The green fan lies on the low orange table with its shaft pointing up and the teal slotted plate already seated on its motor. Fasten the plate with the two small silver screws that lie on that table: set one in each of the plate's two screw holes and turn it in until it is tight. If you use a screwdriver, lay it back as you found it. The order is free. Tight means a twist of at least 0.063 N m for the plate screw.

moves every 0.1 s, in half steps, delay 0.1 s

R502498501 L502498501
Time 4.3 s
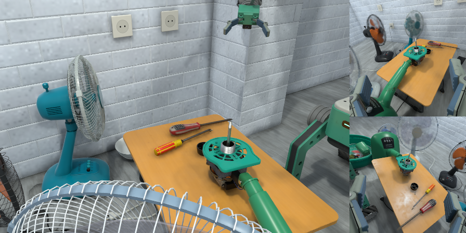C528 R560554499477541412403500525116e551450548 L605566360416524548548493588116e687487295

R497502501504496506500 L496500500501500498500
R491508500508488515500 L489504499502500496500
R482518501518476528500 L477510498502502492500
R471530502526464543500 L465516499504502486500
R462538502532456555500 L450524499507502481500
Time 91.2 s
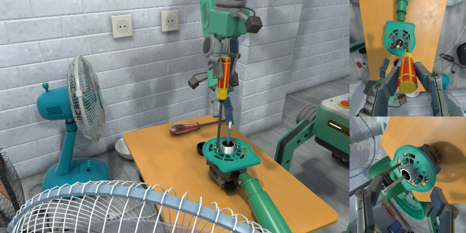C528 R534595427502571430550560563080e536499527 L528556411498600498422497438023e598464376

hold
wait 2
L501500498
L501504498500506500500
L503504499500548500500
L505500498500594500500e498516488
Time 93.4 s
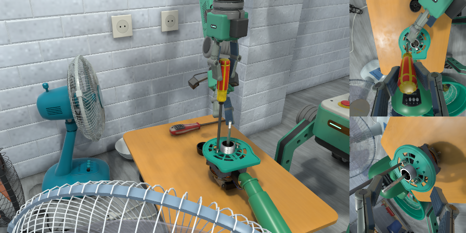C528 R534595427502571430550560563080e536499527 L528557410501600498597500522023e598477370

L502502501501624498500
L501502503499624497500
L501502503499624497500
L504502502501626498500
L504500502501616498500
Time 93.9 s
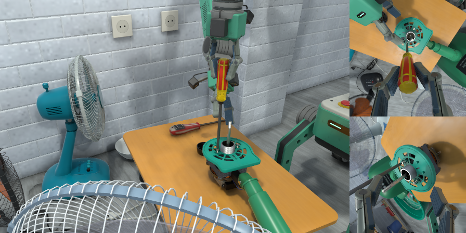C528 R534595427502571430550560563080e536499527 L528557411500600497571498429023e598479370

L504496502500574500500
L504490500500522500500
L503488499500458500500
L501490498502406501500
L503496499502382501500e496496514
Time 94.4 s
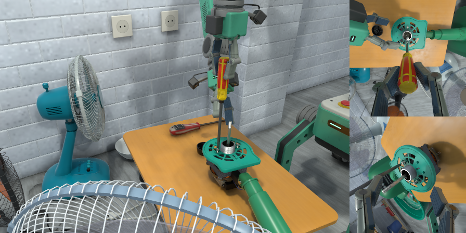C528 R534595426502571430550560563080e536499527 L528556411500600497572498431023e598478369

L504496495502378501500
L503494497501378503500
L503496497501378503500
L505496498500378500500
L505496498502378501500
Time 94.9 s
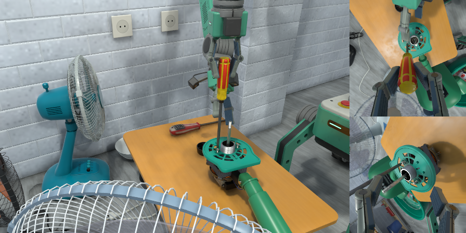C528 R534595427502571430550560563080e536499527 L528556410501600499594499534023e598476369

L504496500501378503500
L504496500501378503500
Re499500493 L504496500502378501500e499488508
L504496500502376501500
L504496502502376501500
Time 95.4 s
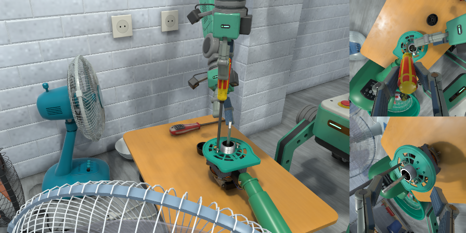C528 R534595426502571430550560563080e536499527 L529556410500600501510499599023e598472369

L504496502500378500500
L504496502500378500500
L503496503501378503500
L504496502501378503500
L502496501502378501500
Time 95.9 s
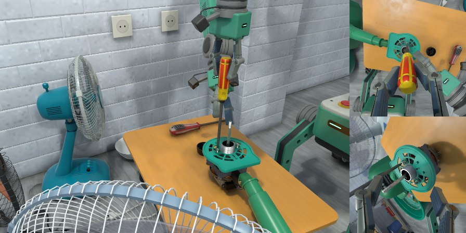C528 R534595426502571430550560563080e536499527 L529556411498600501415498553023e598468371

L501496503500378500500
L499496502500376500500e498490530
L500496500501376503500
L500496500501386503500
L503496499500428500500
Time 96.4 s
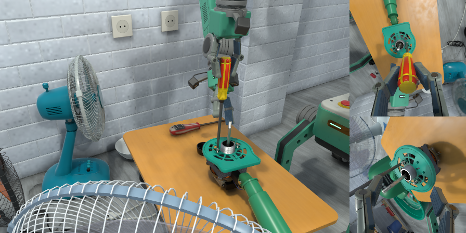C528 R534595427502571430550560563080e536499527 L528556411497600499415497448023e598464376

L503496499500472500500
hold
hold
L504500502
L504504502500508500500
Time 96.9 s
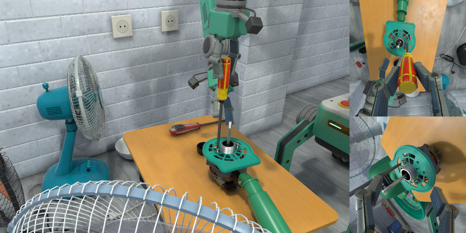C528 R534595427502571430550560563080e536499527 L529557411498600499422497438023e598464377

L504504500500550500500
L503502497500594500500
L503502497500618500500
L505502498498624499500
L503502497500624500500
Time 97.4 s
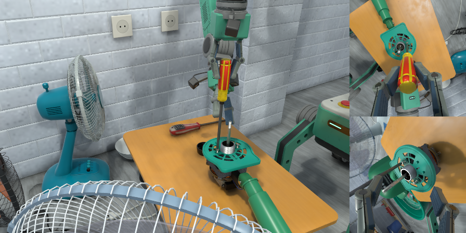C528 R534595426502571430550560563080e536499527 L529557411497600500401498512023e598467373

L503502497501624498500
L502502496501624498500
L503502497500624500500
L503502497500624500500e498520499
L501502498501624498500
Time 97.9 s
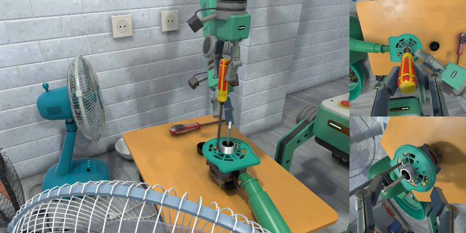C528 R534595426502571430550560563080e536499527 L529557410499600501467499594023e598472369

L501502498499624497500
L503502499500624500500
L503502499500624500500
L500502500501624498500
L500502500501624498500
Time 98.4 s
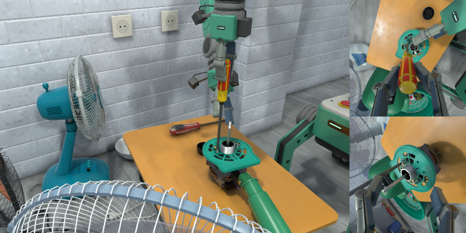C528 R534595427502571430550560563080e536499527 L528557410501600499578500562023e598476370

L502502501501624498500
L502502501501624498500
L502502501501624498500
L502502501501624498500
L504502502501624498500
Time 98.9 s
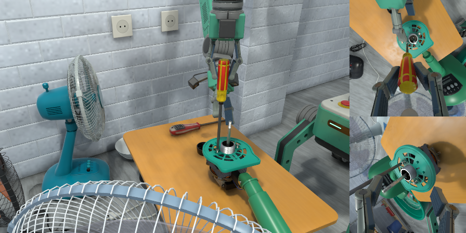C528 R534595427502571430550560563080e536499527 L528557410501600498594499467023e598478370

L503502503499624497500e500506511
L503500503499616497500
L504496502500574500500
L504490500500522500500
L503488497502456501500
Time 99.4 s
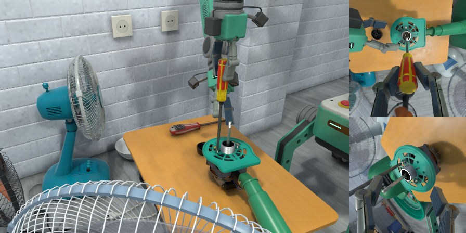C528 R534595426502571430550560563080e536499527 L528557411499600497546498411023e598478369

L501492498502406501500
L502496496502382501500
L503496497500378500500
L503496497499378502500
L505496498501378503500
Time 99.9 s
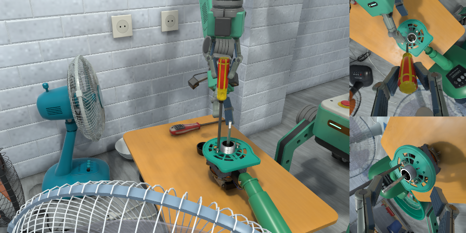C528 R534595426502571430550560563080e536499527 L528557410501600498600499501023e598477370

L505496498501378503500
L505494498502378501500
L504496500502376501500
L504496500502376501500
Re500498496 L504496500501378503500e499488508
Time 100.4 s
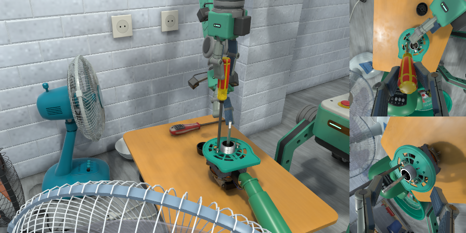C528 R534595427502571430550560563080e536499527 L529556410501600501552499585023e598475369

L504496500499378502500
L504496502500378500500
L504498502502378501500
L502496501501378503500
L504494502501376503500
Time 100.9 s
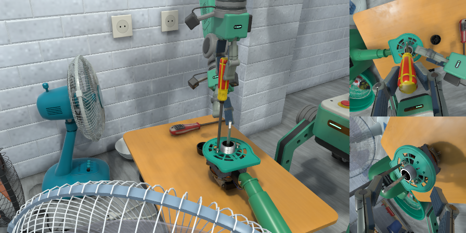C528 R534595426502571430550560563080e536499527 L529556411499600501446498584023e598470370

L504496502502376501500
L501496503502378501500e499484523
L501496503500378500500
L502494501499378502500
L502496501501378503500
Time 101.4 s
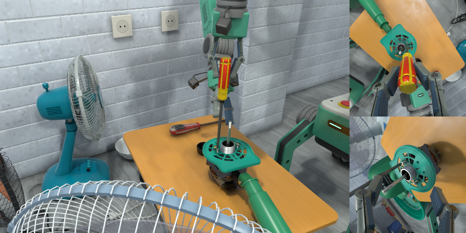C528 R534595427502571430550560563080e536499527 L529556411497600499401497488023e598465374

L500498500502386501500
L500498500500426500500
L503496499500472500500
hold
L503496499
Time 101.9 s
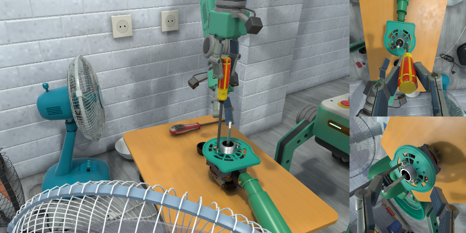C528 R534595427502571430550560563080e536499527 L529556411498600499422497438023e598463377

L502498501500500500500
L503502499
L503504499500508500500
L503504499500550500500
L503502499500594500500
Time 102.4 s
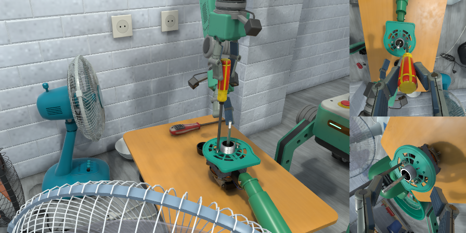C528 R534595427502571430550560563080e536499527 L528557411498600499414497450023e597465376

L505502498500618500500
L505502498500624500500
L505502498500624500500
L503502497500624500500
L503502497501624498500
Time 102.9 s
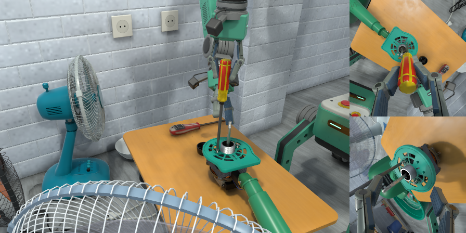C528 R534595427502571430550560563080e536499527 L529557411498600500415498553023e598469371

L502502496501624498500
L502502496500626500500
L503502497500624500500
L501502498500624500500e497520507
L501502498501624498500
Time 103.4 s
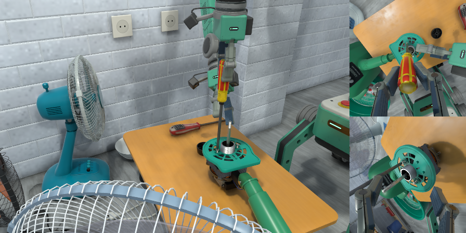C528 R534595426502571430550560563080e536499527 L529557410500600501511499599023e598473369

L500502500500624500500
L502502501500626500500
L500502500501626498500
L500502500501624498500
L502502501500624500500
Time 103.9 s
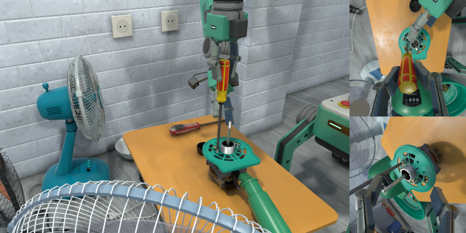C528 R534595427502571430550560563080e536499527 L528557410501600499594499533023e598477370

L502502501500624500500
L502502501500624500500
L501502503499624497500
L503502503498624499500
L504500502500616500500
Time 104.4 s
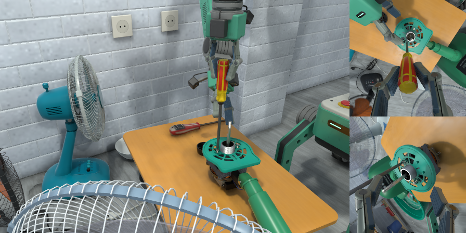C528 R534595427502571430550560563080e536499527 L528557411500600497563498422023e598479370

L504496500501576498500
L503490499501522498500
L503488499500456500500
L503490499499406502500
L503496497501382503500e496496509
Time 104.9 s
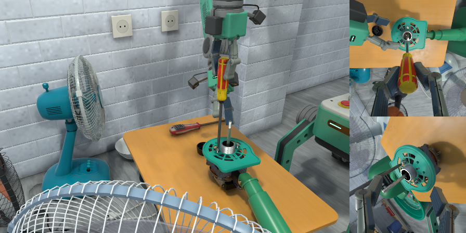C528 R534595426502571430550560563080e536499527 L528556411501600497572498431023e598479370

L502496496501378503500
L503496497502378501500
L505496498502378501500
L505496498501378503500
L503496497501378503500
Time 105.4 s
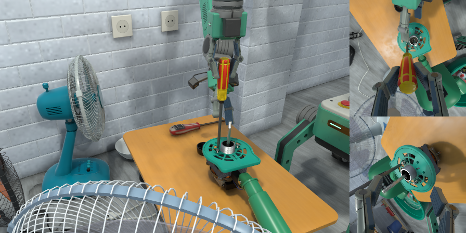C528 R534595427502571430550560563080e536499527 L528557410501600499594499534023e598476369

L504496500502378501500e498488506
L504496500502376501500
L504494500500378500500
L504496500500378500500
L504496500501378503500
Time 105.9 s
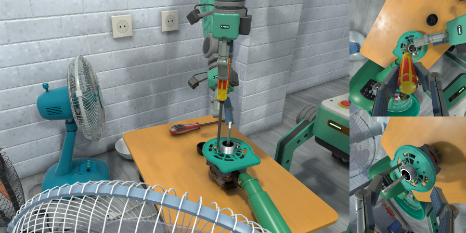C528 R534595426502571430550560563080e536499527 L529556410501600501510499599023e598473369

L506496502501378503500
L504496502502376501500
L503496503502376501500
L504496502500378500500
L501496503499378502500
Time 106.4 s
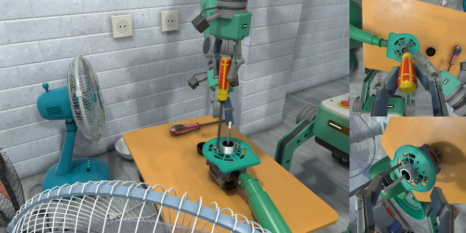C528 R534595426502571430550560563080e536499527 L529556411498600501415498552023e598468371

L501496503499378502500e497488527
L502496501502378501500
L500496500502378501500
L500498500502384501500
L500496500499426502500
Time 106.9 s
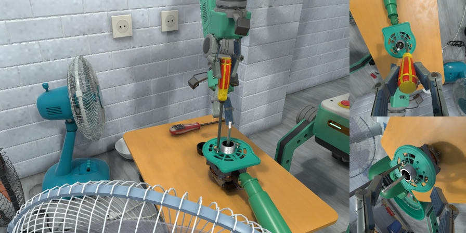C528 R534595427502571430550560563080e536499527 L528557411498600499419497442023e598465376

hold
L503496499500496500500
hold
L503498499
L503502499
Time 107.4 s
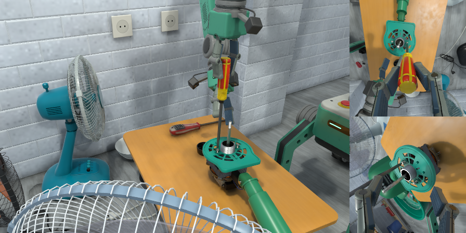C528 R534595427502571430550560563080e536499527 L528557411498600498422497438023e598464377

L504506500500508500500
L504504500500550500500
L505502498500594500500
L505502498501618498500
L505502498501624498500e498522490
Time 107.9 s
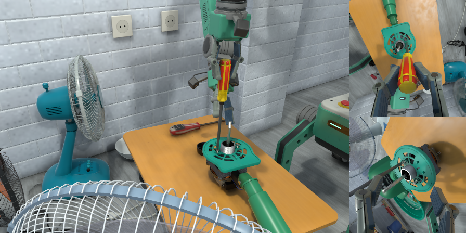C528 R534595426502571430550560563080e536499527 L529557411497600499401497489023e598467374

L505502498501624498500
L503502497498624499500
L503502497498624499500
L503502497501624498500
L502502496501626498500
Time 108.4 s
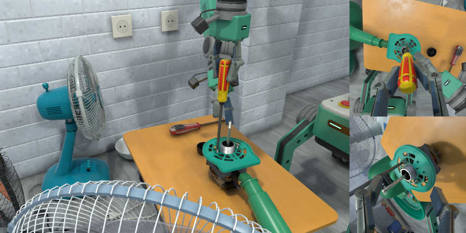C528 R534595427502571430550560563080e536499527 L529557411499600501446499584023e598471370

L503502499501626498500
L503502499500624500500
L503502499500624500500
L501502498501624498500
L500502500499624497500
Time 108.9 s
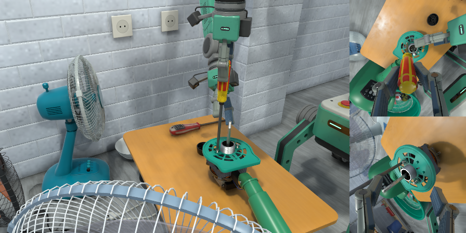C528 R534595427502571430550560563080e536499527 L528558410501600500562499578023e598475369

L502502501498626499500
L502502501500626500500
L500502500501624498500
L500502500501624498500
L502502501500626500500
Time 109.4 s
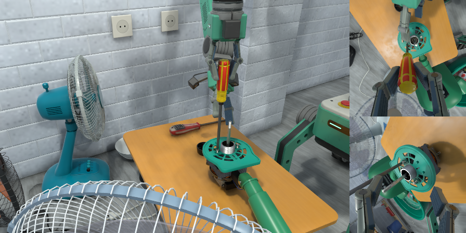C528 R534595427502571430550560563080e536499527 L528558410501600498599499489023e598478370

L504502502500624500500
L503502503498624499500
L503502503498616499500e499504508
L502496501501576498500
L503490499500522500500
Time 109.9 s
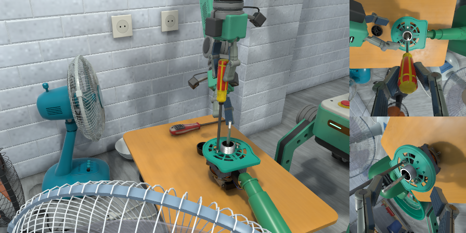C528 R534595427502571430550560563080e536499527 L528557411500600497545498411023e598479370

L503490499500456500500
L503492499502406501500
L503496497502382501500
L503496497501378503500
L503494497501378503500
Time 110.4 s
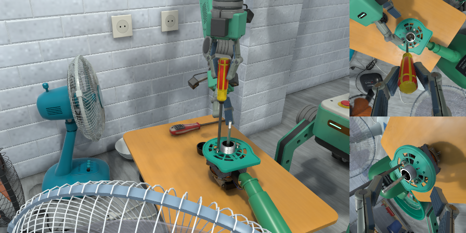C528 R534595426502571430550560563080e536499527 L528557411501600498595499469023e598477370

L503496497502378501500
L503496497502378501500
L505496498500378500500
L505496498499378502500
Re499500493 L504496500501378503500e499488506
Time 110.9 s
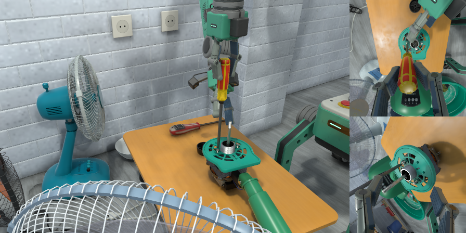C528 R534595426502571430550560563080e536499527 L528557410501600500570500571023e598475369

L504496502501378503500
L504496502502376501500
L506496501502376501500
L504496500502378501500
L504496502500378500500
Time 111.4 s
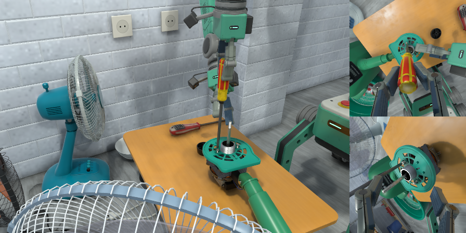C528 R534595427502571430550560563080e536499527 L529557410499600501466499594023e598471369

L503496503500378500500
L503496503499378502500
L502496501501378503500e497482523
L502496501501376503500
L500494500502376501500
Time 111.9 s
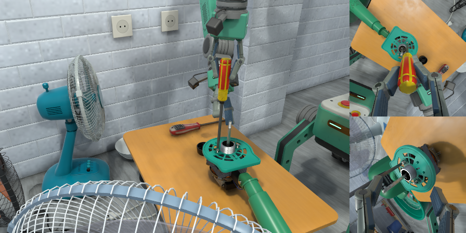C528 R534595427502571430550560563080e536499527 L529557411498600500401498510023e598466373

L501496503502378501500
L500496500500386500500
L502496501500428500500
L503496499499472502500
hold
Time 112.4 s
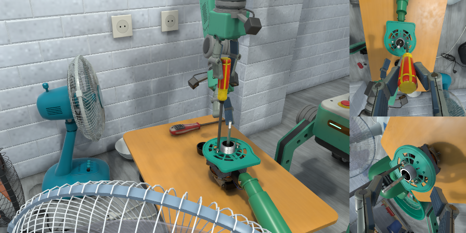C528 R534595427502571430550560563080e536499527 L529557411498600498422497438023e598464377

L503496499500500500500
hold
hold
L502502501
L502506501500508500500
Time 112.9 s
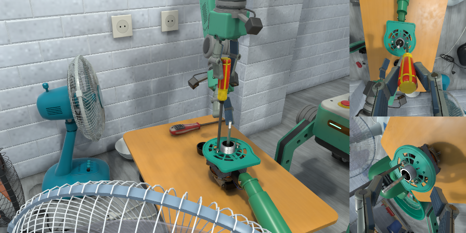C528 R534595427502571430550560563080e536499527 L528557411498600498422497438023e597464377

L503504499500550500500
L505502498500594500500
L505502498500618500500
L505502498501624498500
L503502497501624498500
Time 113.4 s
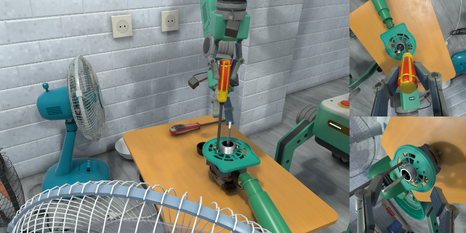C528 R534595426502571430550560563080e536499527 L529558411498600499401498511023e597467373

L504502495501624498500
L503502497500626500500
L503502497500624500500
L502502496501624498500
L502502496501624498500
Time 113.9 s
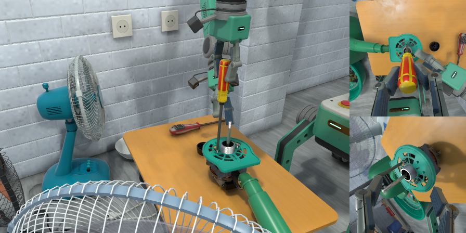C528 R534595427502571430550560563080e536499527 L529558410499600501467499594023e598472370

L501502498500624500500
L503502499500626500500
L501502498500626500500e496516509
L501502498501624498500
L500502500499624497500
